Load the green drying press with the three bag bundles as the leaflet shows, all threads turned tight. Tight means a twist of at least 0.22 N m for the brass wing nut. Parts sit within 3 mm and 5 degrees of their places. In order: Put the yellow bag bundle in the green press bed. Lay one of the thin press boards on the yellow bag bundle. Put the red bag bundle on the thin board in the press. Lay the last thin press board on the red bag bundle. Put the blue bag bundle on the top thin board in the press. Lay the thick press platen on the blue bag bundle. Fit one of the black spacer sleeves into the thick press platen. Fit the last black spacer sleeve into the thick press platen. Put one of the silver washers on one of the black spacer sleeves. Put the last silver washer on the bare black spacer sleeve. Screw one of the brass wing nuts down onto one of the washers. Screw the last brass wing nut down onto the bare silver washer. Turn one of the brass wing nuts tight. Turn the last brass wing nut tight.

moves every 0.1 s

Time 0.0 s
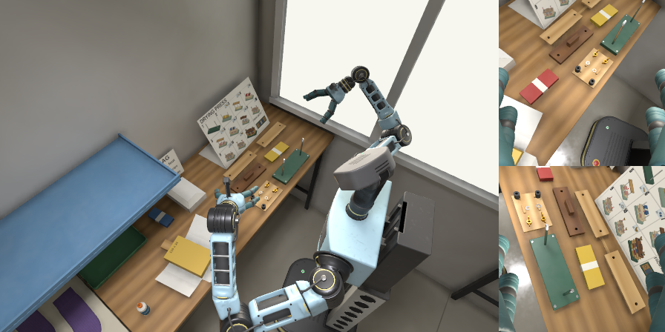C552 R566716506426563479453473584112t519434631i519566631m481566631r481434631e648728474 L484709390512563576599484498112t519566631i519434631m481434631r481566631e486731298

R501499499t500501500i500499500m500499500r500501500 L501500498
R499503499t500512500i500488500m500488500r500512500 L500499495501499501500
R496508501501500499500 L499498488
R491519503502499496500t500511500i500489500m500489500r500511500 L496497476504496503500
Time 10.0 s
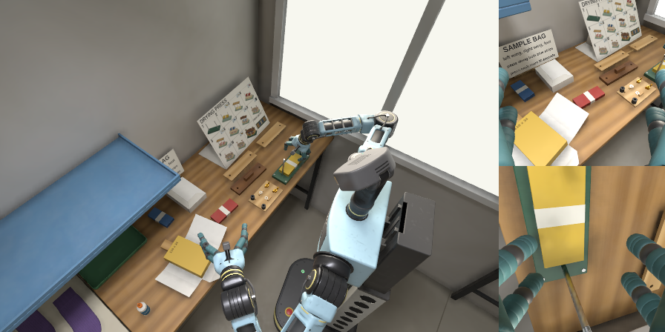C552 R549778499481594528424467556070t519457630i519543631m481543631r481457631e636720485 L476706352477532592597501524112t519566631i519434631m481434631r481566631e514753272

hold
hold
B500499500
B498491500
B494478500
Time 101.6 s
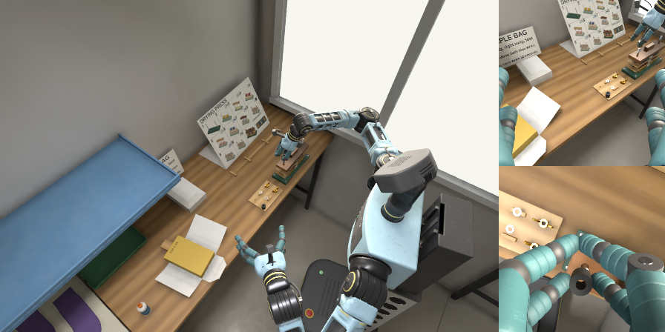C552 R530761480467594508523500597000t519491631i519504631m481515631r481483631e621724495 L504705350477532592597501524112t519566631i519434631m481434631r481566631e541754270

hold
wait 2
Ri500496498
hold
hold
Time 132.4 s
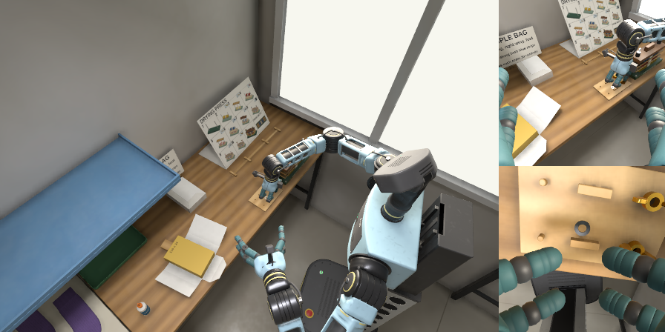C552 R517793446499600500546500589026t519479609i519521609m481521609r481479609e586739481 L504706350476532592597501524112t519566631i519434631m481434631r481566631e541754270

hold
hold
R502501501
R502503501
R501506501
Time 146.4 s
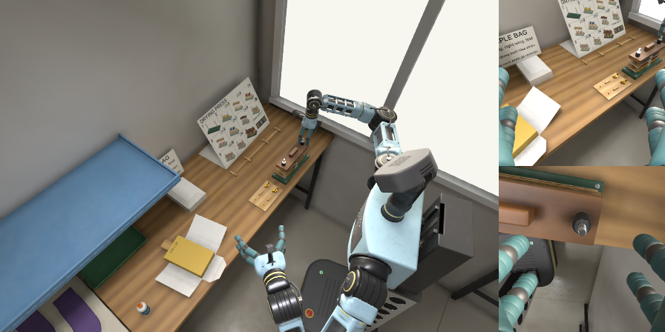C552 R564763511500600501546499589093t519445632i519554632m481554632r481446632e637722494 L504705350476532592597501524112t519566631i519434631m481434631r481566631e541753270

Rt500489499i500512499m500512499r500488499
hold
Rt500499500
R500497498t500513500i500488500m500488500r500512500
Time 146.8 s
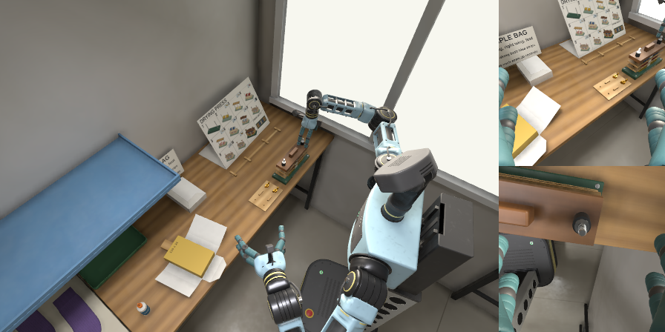C552 R564763511500600501546499589112t519434631i519565631m481565631r481435631e637722494 L504705350476532592597501524112t519566631i519434631m481434631r481566631e541753270

R499492496
R493489488501496502500t500512500i500488500m500488500r500512500
R484489475505489504500t500511500i500489500m500489500r500511500
R476492464508481507500t500512500i500489500m500489500r500511500
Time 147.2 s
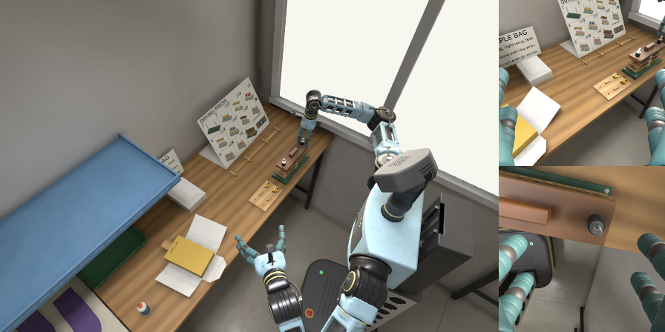C552 R560760506497600504540498592083t519451631i519550631m481550631r481450631e636722495 L504705350476533592597501524112t519566631i519434631m481434631r481566631e541753270

R471495456511475509500t500512500i500489500m500489500r500511500
R469497454510470509500t500512500i500489500m500489500r500511500e487500502
R469498454509467506500t500512500i500489500m500489500r500511500e480500503
R470498455506465503500t500512500i500489500m500489500r500511500
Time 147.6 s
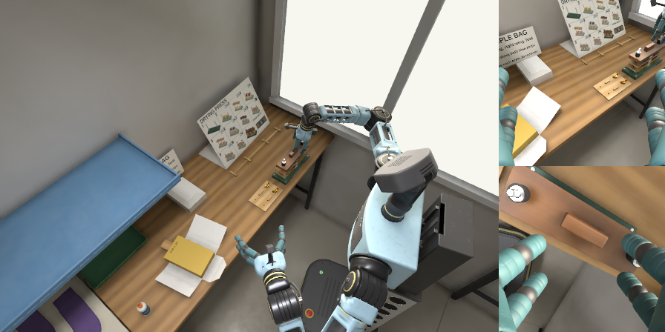C552 R549759491486598513506488599056t519466631i519538631m481538631r481462631e632723495 L504705350476532592597501524112t519566631i519434631m481434631r481566631e541753270

R470498456504464500500t500512500i500488500m500488500r500512500
R470498456502464497500t500512500i500488500m500488500r500512500
R469498457500465494500t500512500i500488500m500488500r500512500
R468501456497466491500t500505500i500487500m500487500r500513500
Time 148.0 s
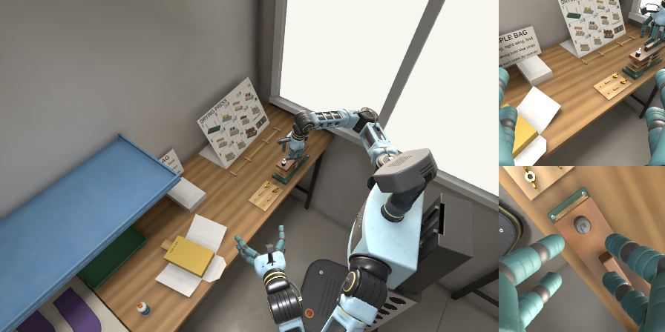C552 R538758477485599509464486592028t519480631i519525632m481524632r481475632e619724495 L504705350476533592597501525112t519566631i519434631m481434631r481566631e541753270

R467506455495467487500t500505500i500494500m500494500r500506500
R469517456494472487500i500494500m500494500r500506500
R471530459495479490500t500504499i500496498m500496498r500504498
R478543467497488494500t500506498i500491497m500491497r500510497
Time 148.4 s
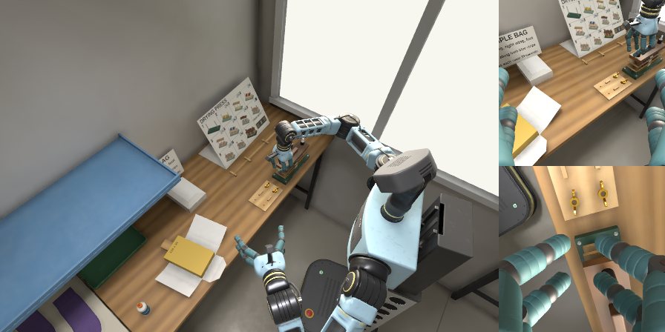C552 R527765462499600500436499577017t519484631i519517631m481517631r481483631e599727490 L503706350476533592597501525112t519566631i519434631m481434631r481566631e541753270

R486554478t500501500i500498500m500498500r500502500
R493559488t500499501
R498559495
R501550499500500501500
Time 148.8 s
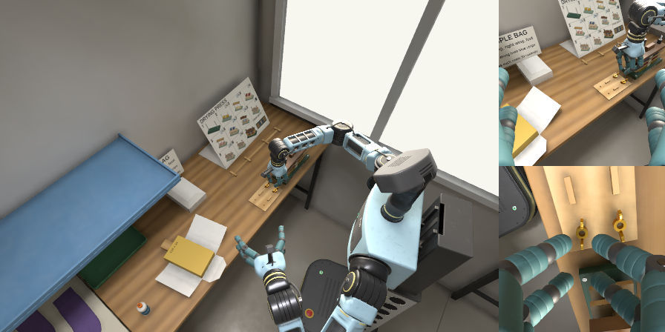C552 R524784457500600500434501575015t519484631i519516631m481516631r481485631e594734487 L504706350476532592597501524112t519566631i519434631m481434631r481566631e541754270

R502537500
R501522500
hold
R501503500
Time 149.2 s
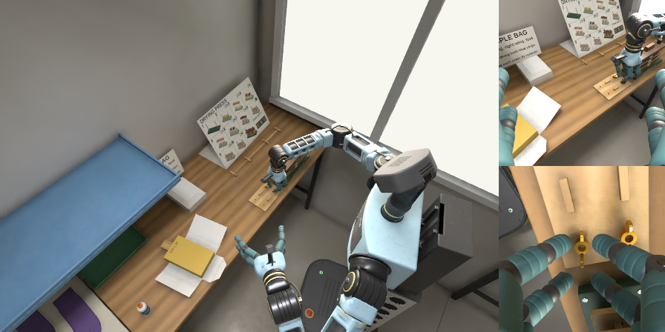C552 R524792457500600500434500575016t519484631i519516631m481516631r481484631e595737487 L503706350476532592597501524112t519566631i519434631m481434631r481566631e541754270

hold
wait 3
R502500501
R502500502
hold
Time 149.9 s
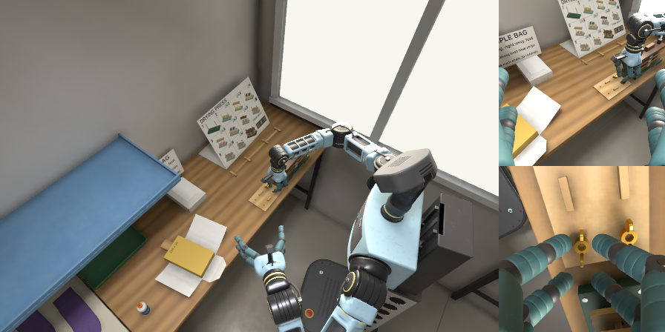C552 R524792458500600500434500575016t519484631i519516631m481516631r481484631e595737487 L503706350476532592597501524112t519566631i519434631m481434631r481566631e541754270

hold
hold
R501504500
R501509499
R501514499
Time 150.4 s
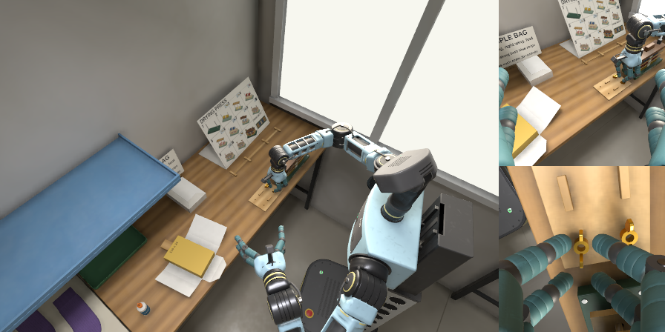C552 R524793458500600500434500575016t519484631i519516631m481516631r481484631e596738487 L504706350476532592597501524112t519566631i519434631m481434631r481566631e541754270

R501515499t500506500i500495500m500495500r500505500
R501513500
R501510500t500506500i500495500m500494500r500506500
R501506500t500506500i500494500m500494500r500506500
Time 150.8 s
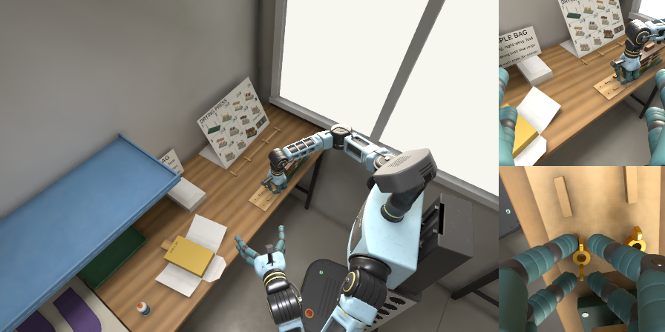C552 R524798458500600500434500575006t519490631i519512631m481512631r481489631e596740487 L503706350476532592597501524112t519566631i519434631m481434631r481566631e541754270

Rt500506500i500495500m500494500r500505500
Ri500494500m500494500r500506500
Rt500503498i500495498m500496498r500504498
Rt500508496i500488494m500489494r500511494
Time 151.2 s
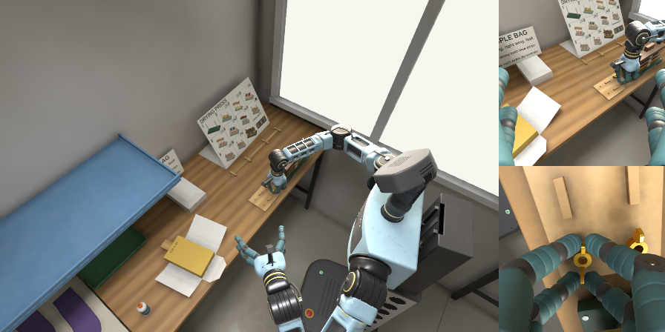C552 R524799457500600500434500575000t519493632i519509632m481508632r481492632e596740486 L504705350476532592597501524112t519566631i519434631m481434631r481566631e541754270

Rt500512493i500481490m500482490r500518490
Rt500513493i500481489m500481489r500519489
Rm500482490r500518490
hold
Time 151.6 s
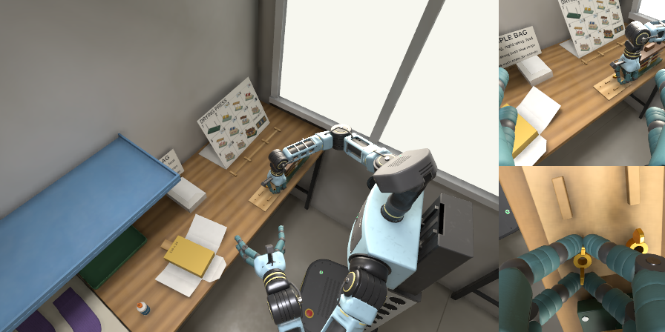C552 R524799457500600500434500575000t519494631i519508631m481507631r481493631e596740486 L503706350476532592597501524112t519566631i519434631m481434631r481566631e541754270

hold
R501493500
R501485500500501500500
R502472501501509502500
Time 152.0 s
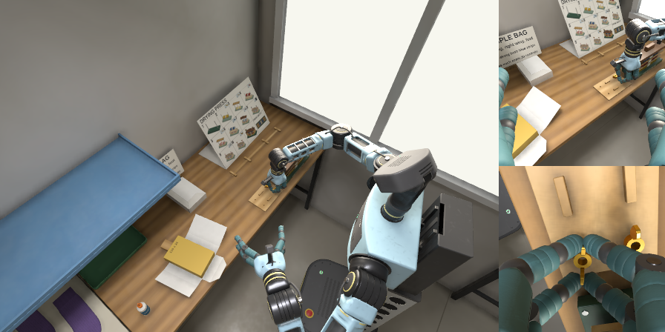C552 R524796458500600500435500576000t519494631i519508631m481507631r481493631e596739487 L503706350476532592597501524112t519566631i519434631m481434631r481566631e541754270

R503463502501518505500
R504458505501527507500
R505460508501533508500
R506463512500536507500
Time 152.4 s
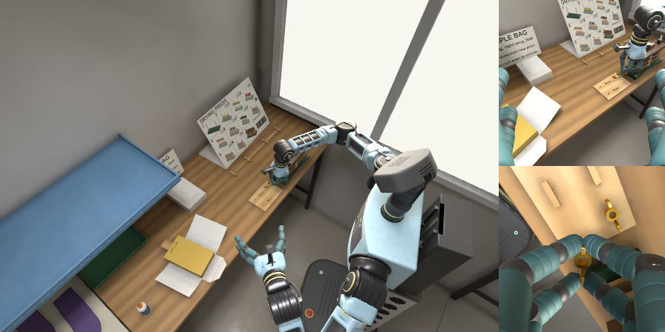C552 R525783459492600502462495592000t519494631i519508631m481507631r481493631e599735489 L504705350477532592597501524112t519566631i519434631m481434631r481566631e541754270

R506467514499537505500e511486507
R508470516498537503500
R508472518497537501500
R509473520496537500500
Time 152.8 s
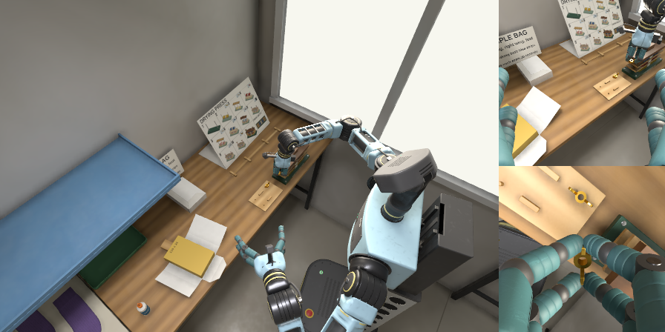C552 R528772465489599504505496600000t519494631i519508631m481507631r481493631e603731491 L503706350477532592597501524112t519566631i519434631m481434631r481566631e541754270

R510474523496537498500
R511474525496537496500
R511475526496535494500
R512479528496531494500
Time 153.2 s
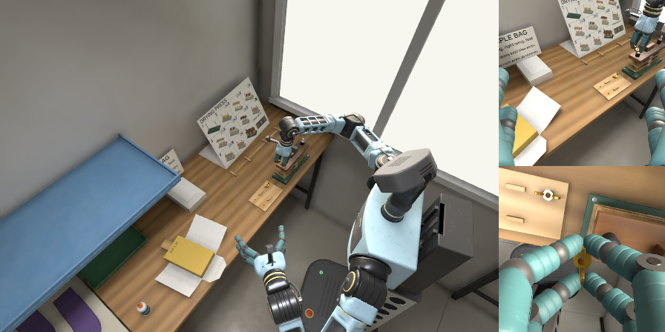C552 R531764474495600502546500589000t519494631i519508631m481507631r481493631e605728492 L504705350476532592597501524112t519566631i519434631m481434631r481566631e541754270

R511485527497525494500
R509496519498516496500
R506505511
R503508504
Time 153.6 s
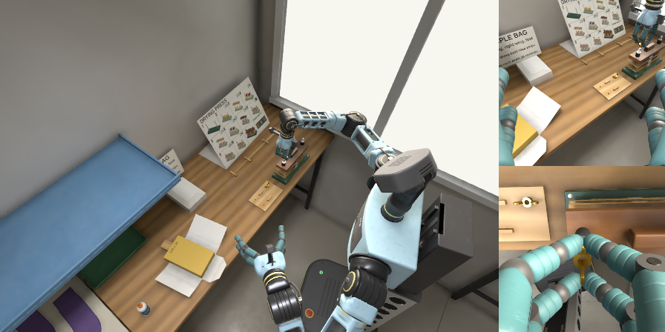C552 R534763480500600500562500579000t519494631i519508631m481507631r481493631e607727493 L504705350476532592597501524112t519566631i519434631m481434631r481566631e541754270

hold
hold
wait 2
R501500499
R501501499
